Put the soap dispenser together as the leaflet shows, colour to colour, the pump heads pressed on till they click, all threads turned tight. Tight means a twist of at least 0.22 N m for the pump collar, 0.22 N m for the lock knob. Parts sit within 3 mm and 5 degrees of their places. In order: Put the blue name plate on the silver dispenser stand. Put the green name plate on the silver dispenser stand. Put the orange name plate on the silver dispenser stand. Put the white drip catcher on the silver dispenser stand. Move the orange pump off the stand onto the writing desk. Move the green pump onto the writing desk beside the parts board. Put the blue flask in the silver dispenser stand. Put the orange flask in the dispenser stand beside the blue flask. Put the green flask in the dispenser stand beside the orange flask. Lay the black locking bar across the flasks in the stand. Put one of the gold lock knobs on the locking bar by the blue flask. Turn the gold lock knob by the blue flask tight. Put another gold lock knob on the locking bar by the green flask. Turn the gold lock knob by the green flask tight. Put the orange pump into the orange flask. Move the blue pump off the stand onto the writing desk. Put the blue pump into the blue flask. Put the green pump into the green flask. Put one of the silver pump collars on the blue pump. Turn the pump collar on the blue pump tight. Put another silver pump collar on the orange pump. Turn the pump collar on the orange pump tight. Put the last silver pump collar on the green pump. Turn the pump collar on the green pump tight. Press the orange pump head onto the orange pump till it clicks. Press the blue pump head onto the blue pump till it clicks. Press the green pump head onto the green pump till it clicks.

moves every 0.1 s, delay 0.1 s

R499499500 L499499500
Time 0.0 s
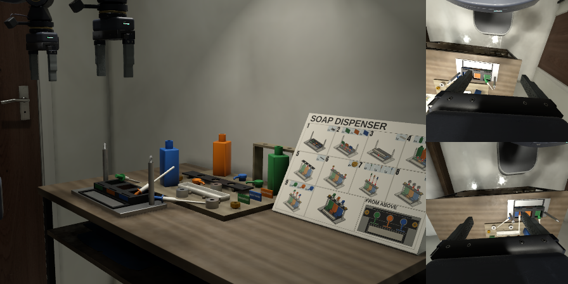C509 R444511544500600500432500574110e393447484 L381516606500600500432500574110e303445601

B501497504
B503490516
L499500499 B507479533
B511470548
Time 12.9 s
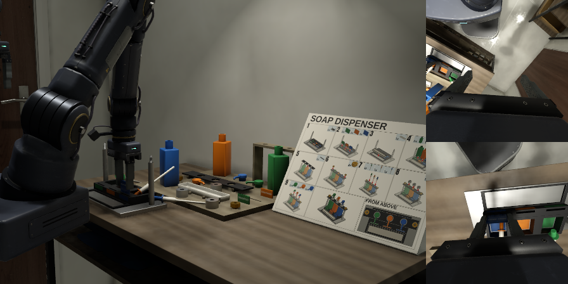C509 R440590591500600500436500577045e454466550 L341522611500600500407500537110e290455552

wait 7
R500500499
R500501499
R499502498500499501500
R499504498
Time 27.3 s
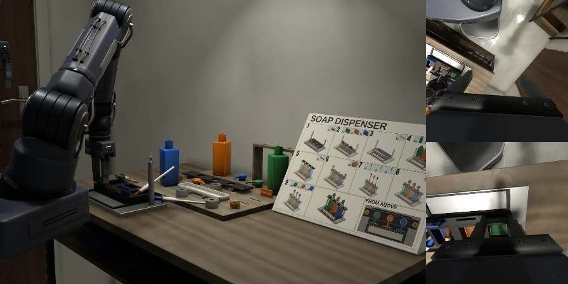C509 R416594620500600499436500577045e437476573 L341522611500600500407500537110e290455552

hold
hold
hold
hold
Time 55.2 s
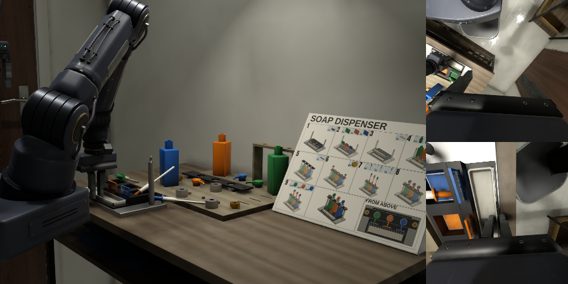C509 R418599597499600499423499436013e448475567 L341522611500600500407500537110e290455552

R507483501501507500500
R513474503501514499507
R521466505502523498500
R527464507502530497500
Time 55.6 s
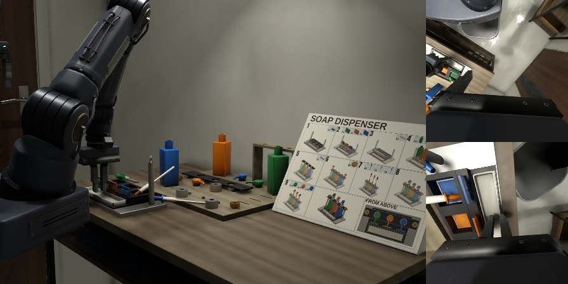C509 R421593597499600500417500444013e450471561 L341522611500600500407500537110e290455552

R533467509503537497500
R536474510504541497500
R538483511505543497500
R539490510506543497500
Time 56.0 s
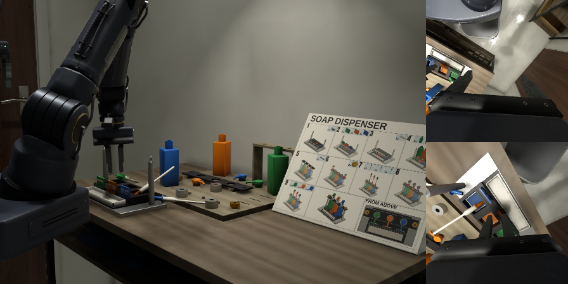C509 R434580601504600504401505491020e450463550 L341522611500600500407500537110e290455552

R540494510506543498500
R540494511507543498500
R537496510507540498500
R534498510508537499500
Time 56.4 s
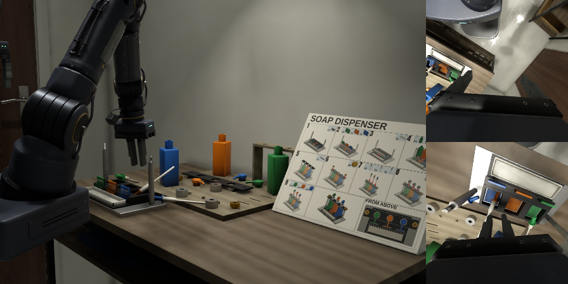C509 R450577606510599507413506550020e449462548 L341522611500600500407500537110e290455552

R527501507506528499500
R519504505504520499500
R511507503503511500500
R505507501
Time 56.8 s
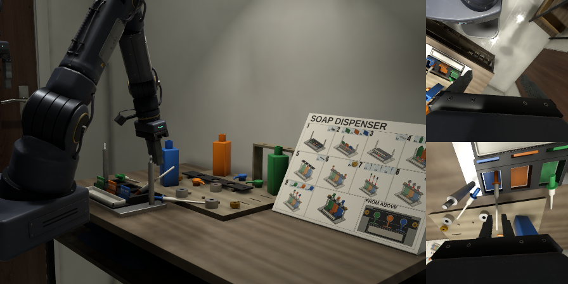C509 R461577609516598510442501582020e447462550 L341522611500600500407500537110e290455552

R502504500
hold
hold
hold
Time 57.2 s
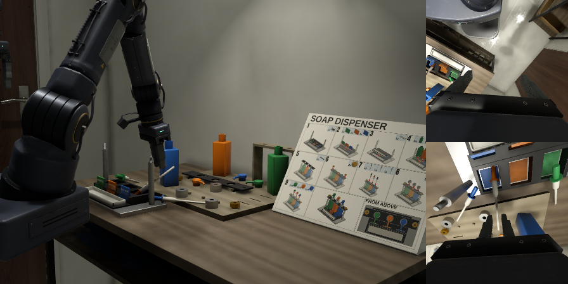C509 R463579610516598511445499584020e448463552 L341522611500600500407500537110e290455552

hold
hold
hold
R499499499
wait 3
R500504500
R501509500
R502515501
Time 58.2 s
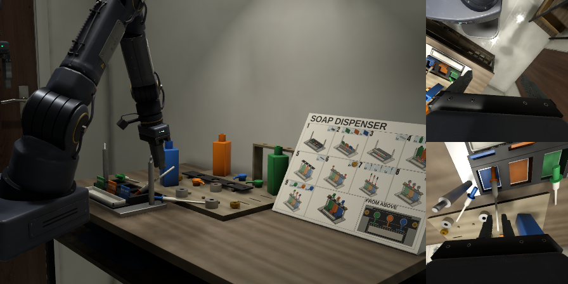C509 R463580610516598511445500584020e448464552 L341522611500600500407500537110e290455552

R503517502
R502516501
R502510500
R501505499
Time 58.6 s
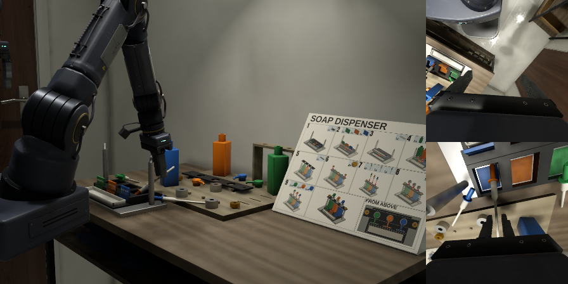C509 R464587611516598511445500584020e448467557 L341522611500600500407500537110e290455552

hold
hold
R499499499499500500480
hold
hold
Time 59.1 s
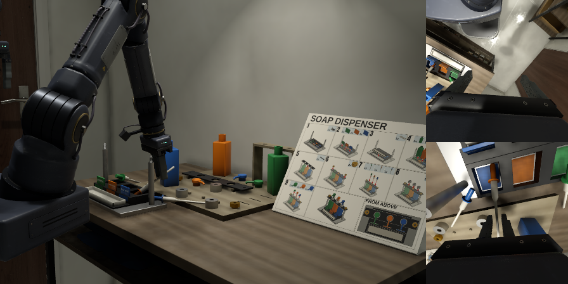C509 R464588611516598510445500584020e449468558 L341522611500600500407500537110e290455552

hold
hold
hold
hold
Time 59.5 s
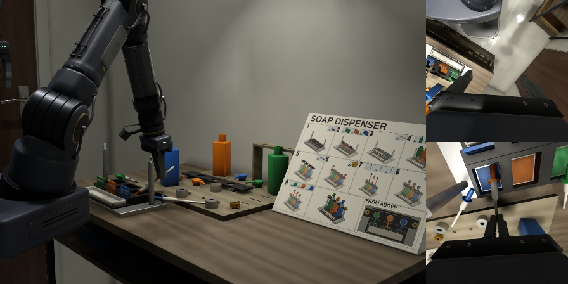C509 R464588611516598510445500584005e448468558 L341522611500600500407500537110e290455552

hold
R502496499e504499496
R504490498e505497492
R506479496e504492484
R505469495500498500500e503487477
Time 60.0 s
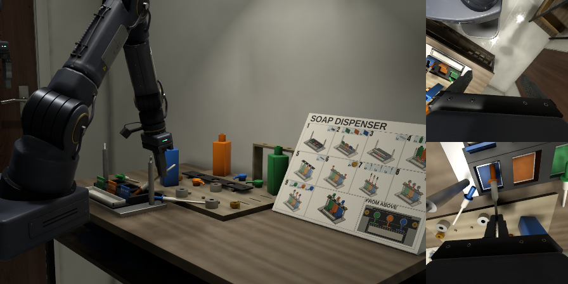C509 R465585611516598510445500584004e450467556 L341522611500600500407500537110e290455552

R505457493499496499500e501484470
R505448491497495499500
R502446490496493499500
R500447487495490499500
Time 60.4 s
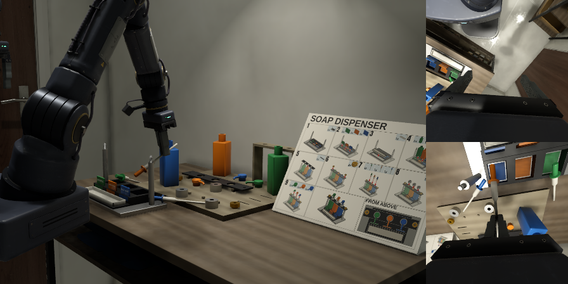C509 R467567608516598509441503580004e450461544 L341522611500600500407500537110e290455552

R499456480493484499500
R499467472490478498500
R498482463486470499500
R497491456483464499500
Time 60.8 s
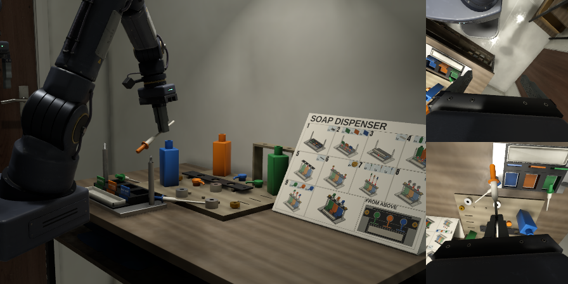C509 R467551599517599502422512562004e449456531 L341522611500600500407500537110e290455552

R497497452481460501500
R497501451481460502500
R497509455482463504500
R497518460484467504500
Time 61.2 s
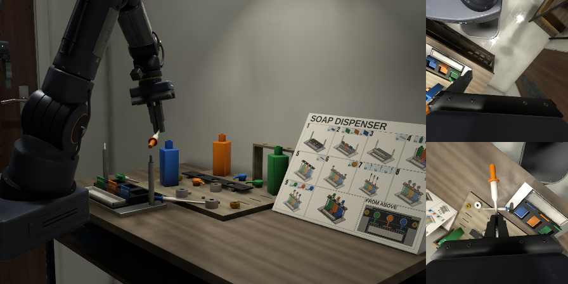C509 R466550580519597486402520507004e449454521 L341522611500600500407500537110e290455552

R498530468486474504500
R499541474489479504500
R499551479492484504500
R499557482493486503500
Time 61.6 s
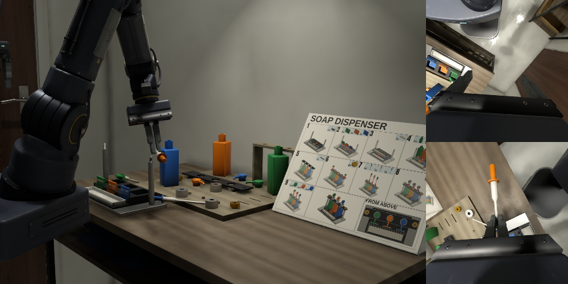C509 R465564568520595476406512469004e450455523 L341522611500600500407500537110e290455552

R499559484494487503500
R498557485494488503500
R498551486495490503500
R499543489496492502500
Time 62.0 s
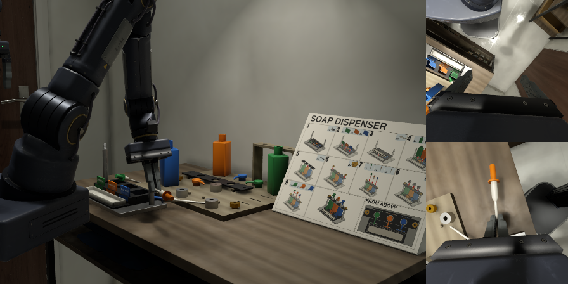C509 R465588561520593470412504452004e456462541 L341522611500600500407500537110e290455552

R499533491498494502500
R499523495499496501500
R500515498
R500510499
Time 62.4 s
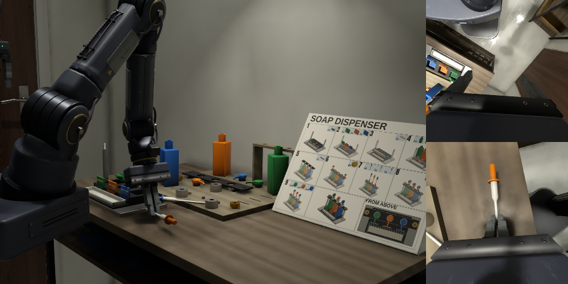C509 R464601558521593468416500445004e459471554 L341522611500600500407500537110e290455552

R500506499
R500503499
R500501500
hold
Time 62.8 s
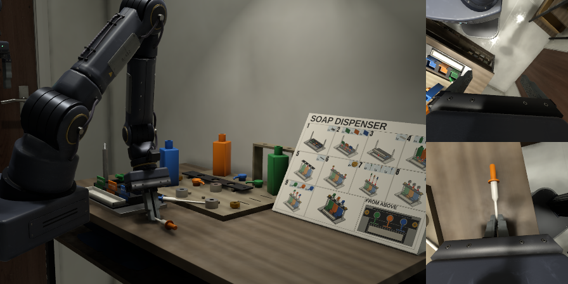C509 R465604558521593469416500445004e459474557 L341522611500600500407500537110e290455552

hold
hold
R500499499500500500510
R500499499500500500509
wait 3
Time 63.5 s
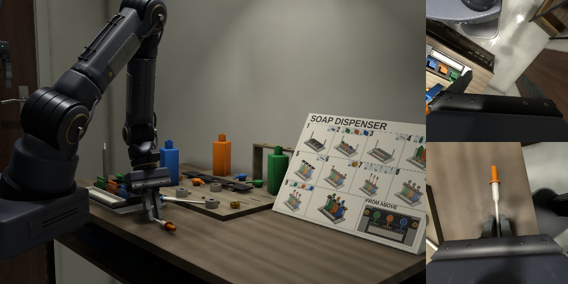C509 R465604558521593468416500445014e459474557 L341522611500600500407500537110e290455552

hold
hold
hold
R499497499
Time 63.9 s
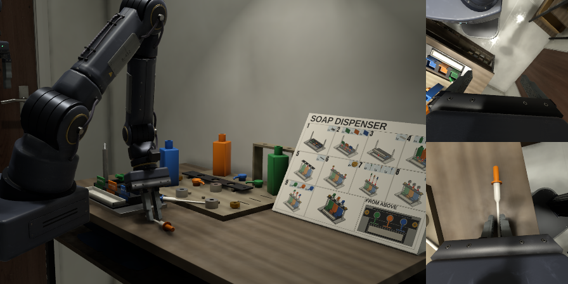C509 R465604558521593468416500445013e459474557 L341522611500600500407500537110e290455552

R499492500
R499484501500499501500
R498477502500497501500
R496467506501493502500
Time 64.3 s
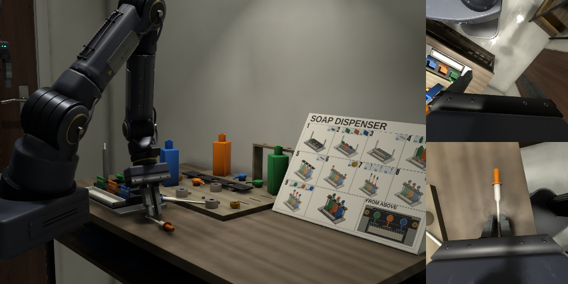C509 R464599559520593469417500445013e459471555 L341522611500600500407500537110e290455552

R493459511501489504516
R490452517501485506500
R488448520501481507500
R486447523501479507500
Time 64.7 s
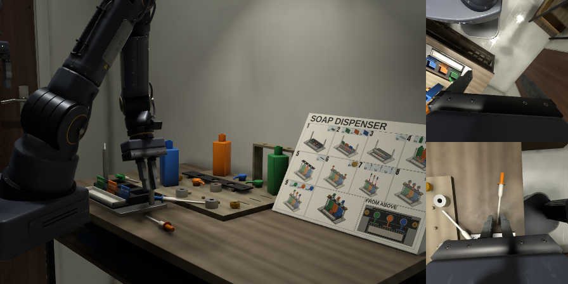C509 R461582564520594474428496431023e456462540 L341522611500600500407500537110e290455552

R485449525501477507500
R483456528501473507500
R481465532502469507500
R479478536502466507500
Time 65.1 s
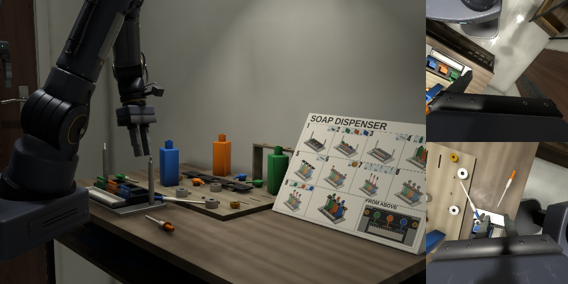C509 R455562575518597482458491410029e452456526 L341522611500600500407500537110e290455552

R477488540503462507500
R476496543504459506500
R474499545505457505500
R474503544505457503500
